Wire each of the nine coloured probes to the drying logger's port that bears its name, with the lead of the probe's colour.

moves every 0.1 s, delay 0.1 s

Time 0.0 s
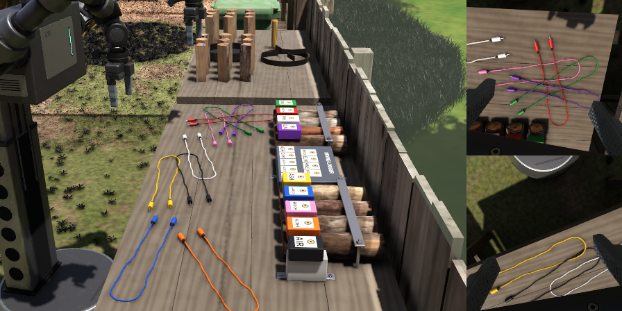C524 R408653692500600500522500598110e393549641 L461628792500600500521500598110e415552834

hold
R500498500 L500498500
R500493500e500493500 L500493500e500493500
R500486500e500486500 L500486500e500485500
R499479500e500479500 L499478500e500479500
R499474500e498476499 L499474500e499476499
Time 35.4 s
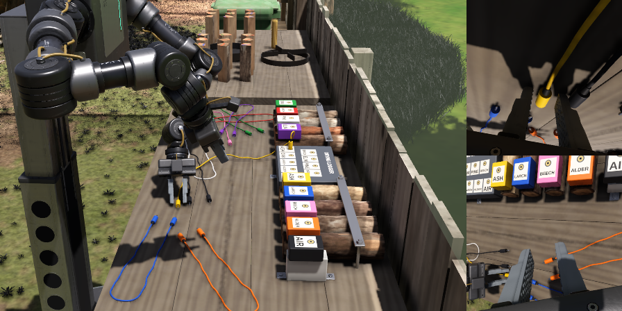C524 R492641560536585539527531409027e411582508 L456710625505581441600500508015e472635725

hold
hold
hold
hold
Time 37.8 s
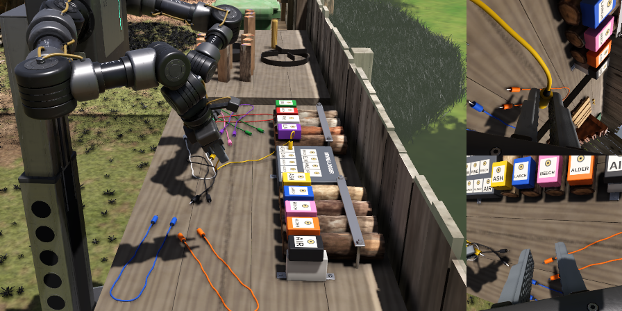C524 R492641560536585539527531409027e411582508 L487668622541569440539427444012e491594717

L527495506514513476500
L526495507515512476500
L527496509516512477500e500473483
L527496511517511478500e498474482
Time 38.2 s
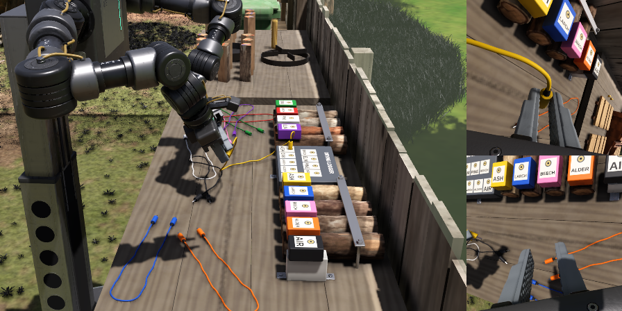C524 R492641560536585539527531409027e411582508 L498666625553565445504433425012e492585711

L526496512519511479500e499483488
L525497513520511479500e498492493
L526496514521510480500e500497497
L525496515522510481500e501499499
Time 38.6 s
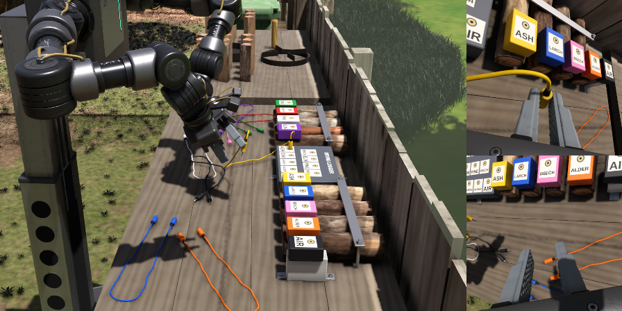C524 R492641560536585539527531409027e411582508 L509665630564561454475460412012e492579708

L523497516522509483500e500503501
L520498515521508484500e500501497
L516499513518507488500e499497495
L512499510513505492500e498500499
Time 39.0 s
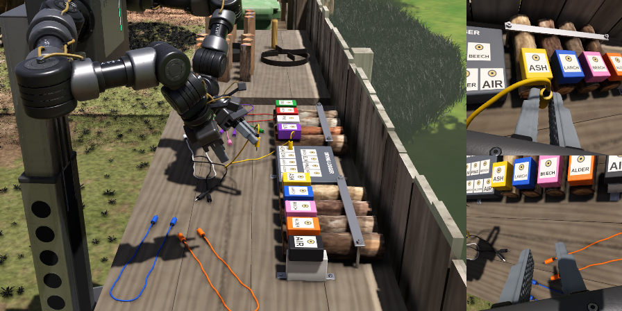C524 R492641560536585539527531409027e411582508 L517664636572559463459493409012e492579707

L506499505507502496500
hold
hold
L500500501500500500500
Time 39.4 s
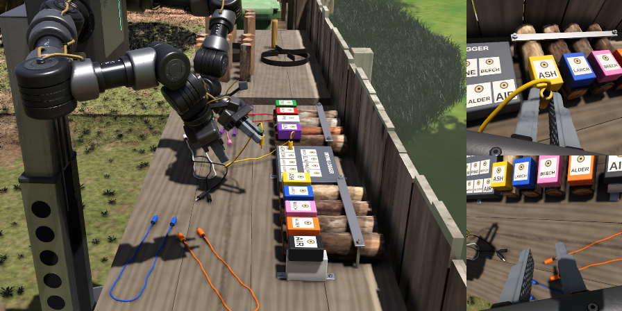C524 R492641560536585539527531409027e411582508 L519664637573559465457500410012e492580707

hold
hold
L505500498
L511500495
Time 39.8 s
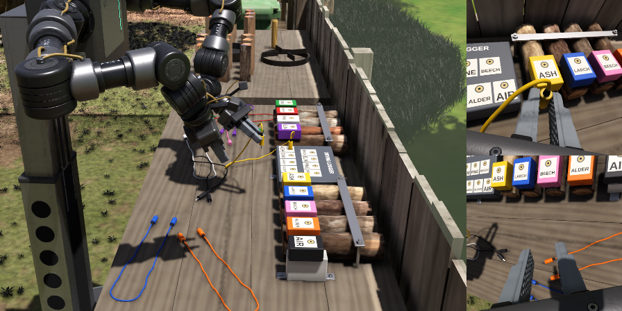C524 R492641560536585539527531409027e411582508 L519664637573559465457500410012e492580707

L521500491e501503503
L529500488e500507504
L535502485e499508499
L538505483e498512496
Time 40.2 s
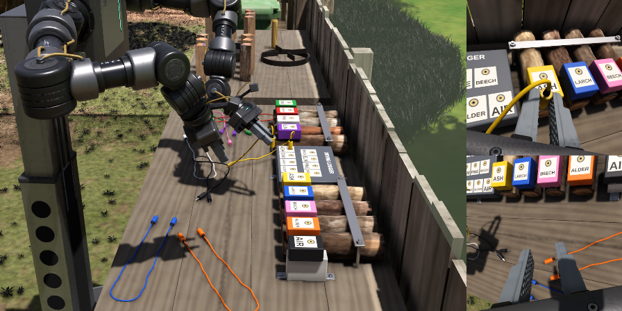C524 R492641560536585539527531409027e411582508 L530664632573559466457501410012e491582707

L536513483e496520494
L530520484499501500500e494529494
L523523487e492533492
L517521490e492530493
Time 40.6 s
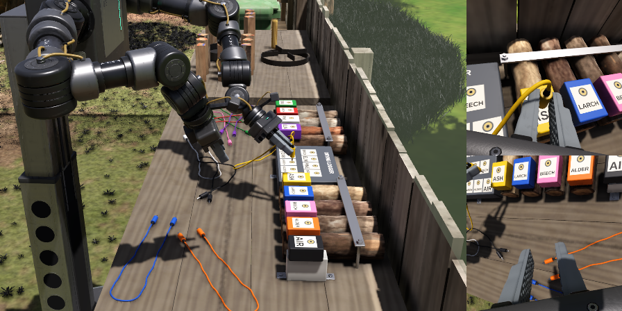C524 R492641560536585539527531409027e411582508 L543671626573559465457500410012e489592704

L512517493e492522492
L508513495e494515492
L504508497e496510496
L501506499e498509500
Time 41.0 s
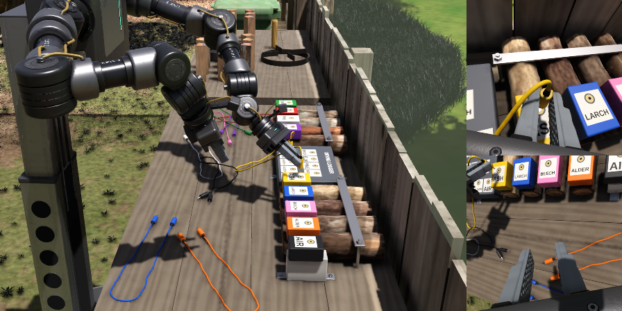C524 R492641560536585539527531409027e411582508 L546677623573559465456500410012e487599702

L500504500e498508502
L500504501e498508502
L500504501e498506501
L500505501e499505499
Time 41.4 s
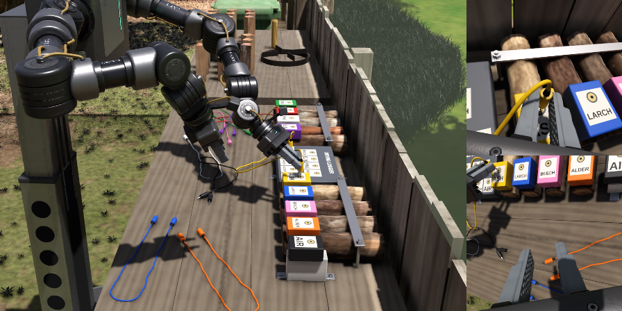C524 R492641560536585539527531409027e411582508 L547679623573559465456500410012e486602702

L500506500e498505499
L500505500
L500503500
hold
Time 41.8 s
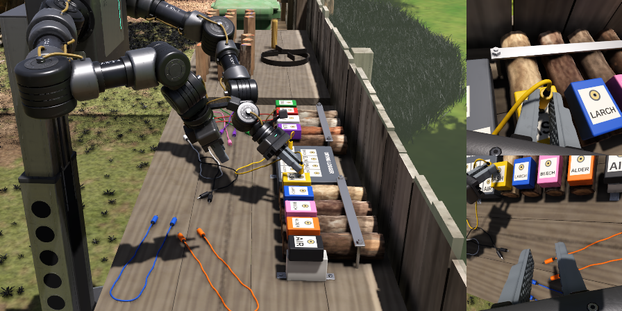C524 R492641560536585539527531409027e411582508 L547680623573558464456500410012e485603702

hold
hold
L500505500
L500508500
L500511500
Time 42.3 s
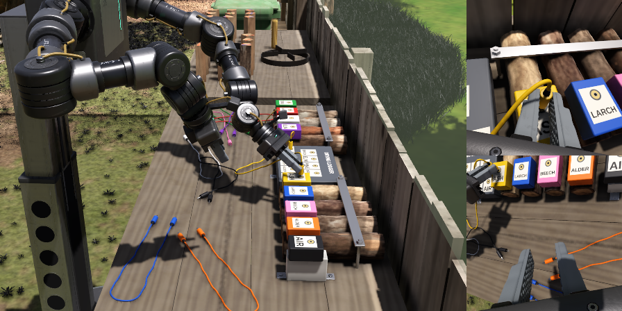C524 R492641560536585539527531409027e411582508 L547682623573558464456500410012e485604702

L500512500
L500514500
L500516500
L500513500
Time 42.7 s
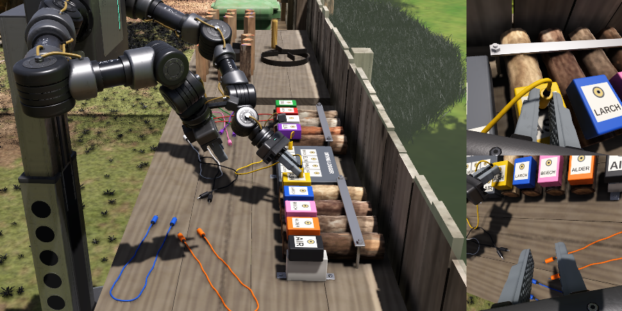C524 R491641560536585539527530409027e411582508 L547683623574557464457500410012e484606701

L500512501e498509499
L500509501e499508502
L500506501e500505503
L500502501e501502501
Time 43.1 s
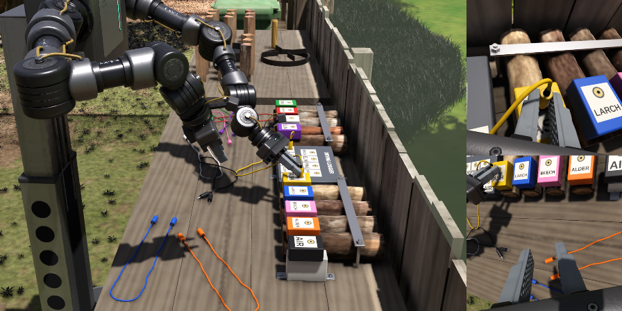C524 R492641560536585539527531409027e411582508 L547683623574557464457500410012e484607702

L500499501e501500501
L500499501501500501500
hold
hold
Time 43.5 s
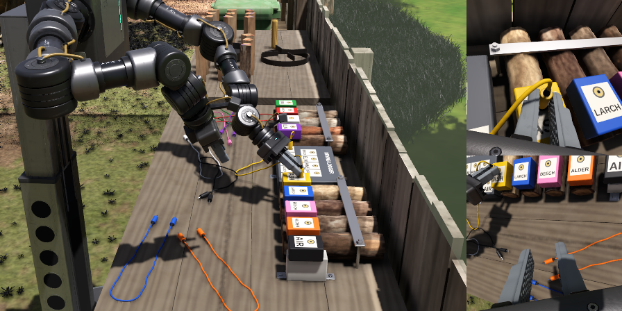C524 R492641560536585539527531409027e411582508 L547683623573559464456500410012e484607702

hold
hold
L499499501500500500514
hold
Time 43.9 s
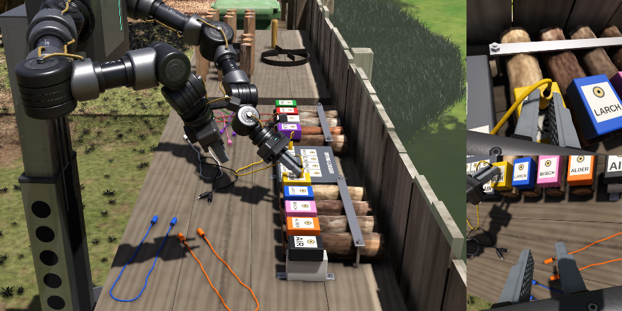C524 R492641560536585539527531409027e411582508 L547683623573559465456500410016e484607703

hold
hold
L499499501
L496496502
L491492505
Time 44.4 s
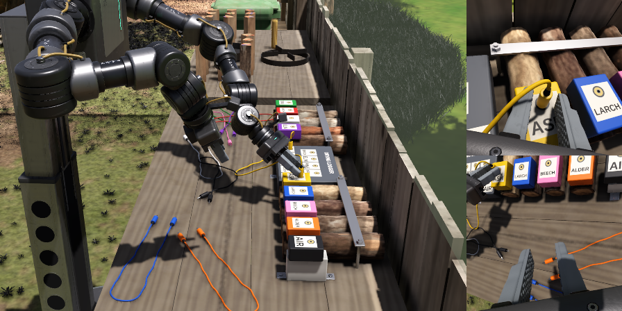C524 R492641560536585539527531409027e411582508 L546683624573559465456500410026e485606704

L486488507
L482483509
L479477511
L474472512498498505500
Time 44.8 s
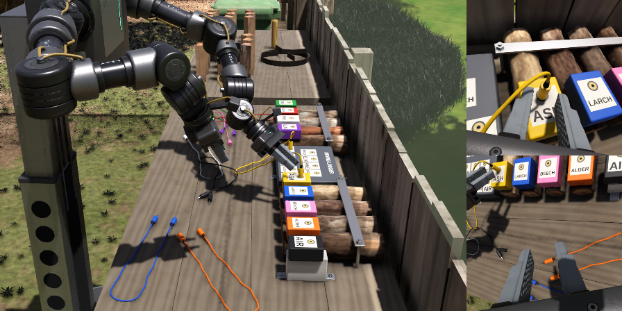C524 R492641560536585539527531409027e411582508 L540677627573559465456500410026e488602711

L469469513493494514500
L465473513490491521500
L465484513489490524500e499512522
L467496512489489524500e496514512
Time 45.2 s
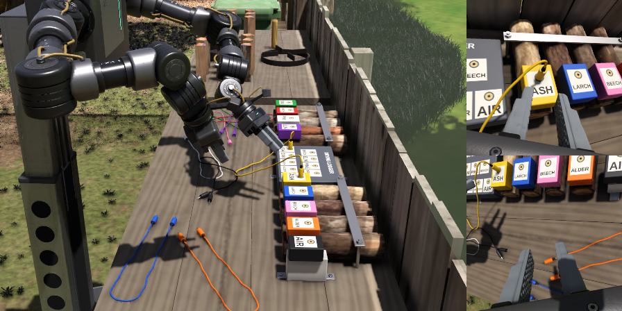C524 R492641560536585539527531409027e411582508 L527666632563569464466483408026e489603722

L470503511490487525500
L473506509492486525500
L475506508494486525500
L475507507495485525500
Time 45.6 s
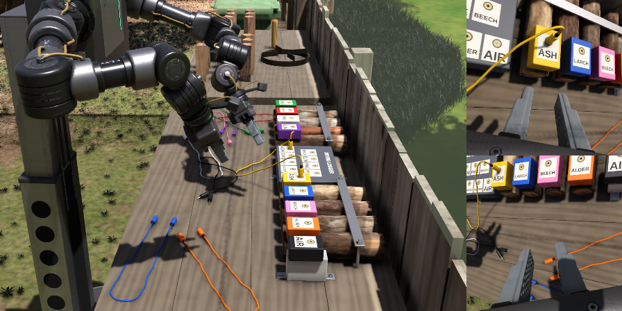C524 R492641560536585539527531409027e411582508 L516667636544582463491463407026e488608724

L476506507495484525500e501497497
L476507507497484525500e504489497
L477506508498484525500e506483498
L476507507499484524500e506483498
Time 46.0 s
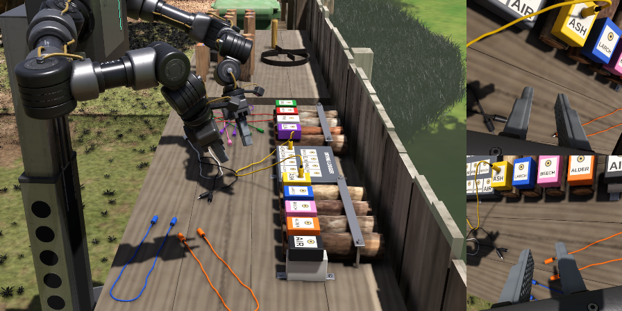C524 R492641560536585539527531409027e411582508 L506669639522591466525461412026e489605723

L475508508501483524500e505485498
L473510509503483523500e504487497
L471513510504483523500e502493497
L469519510504484523500e499503499
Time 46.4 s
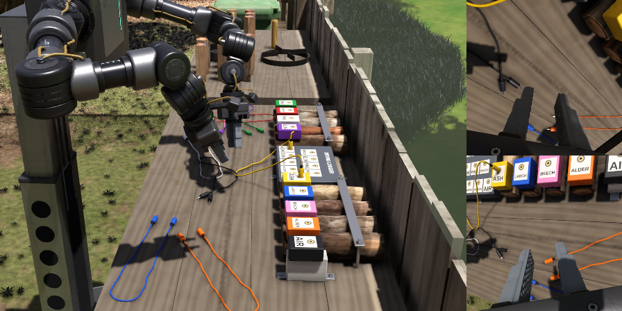C524 R492641560536585539527531409027e411582508 L496673642499595470556475421026e490600722

L469525510505485521500e497509499
L473527509505487517500e495514499
L480525507504492510500
L488517504502496505500
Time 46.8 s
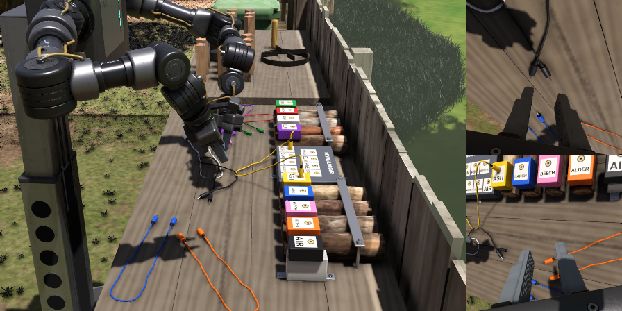C524 R492641560536585539527531409027e411582508 L484682645480594474575497433026e489605722

hold
hold
L501500500
hold
